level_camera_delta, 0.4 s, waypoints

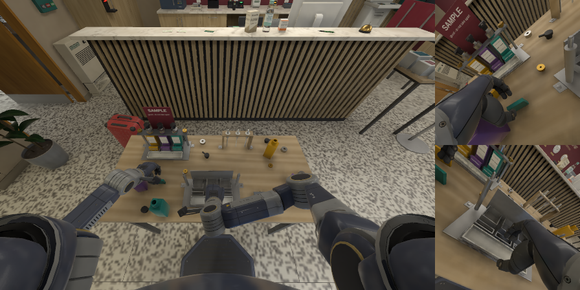R -27 674 214, 0 100 5, 1 -5 100, 52, tips 15 13 125, 24 80 126, 6 80 126, -10 40 58, -22 41 54. L -300 660 312, 0 100 0, -4 0 -100, 32, tips 15 -23 124, 23 -70 125, 6 -70 125, -10 -40 66, -22 -39 60. Base. Head 0 52. Camera 725, 0 79 61, 100 0 0

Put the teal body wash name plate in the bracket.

R500495500494500500501t500500500i500501500m500501500r500500505l501498505 L501500500500502500501t500500500i500500500m500500500r500500500l500500500 B500500500
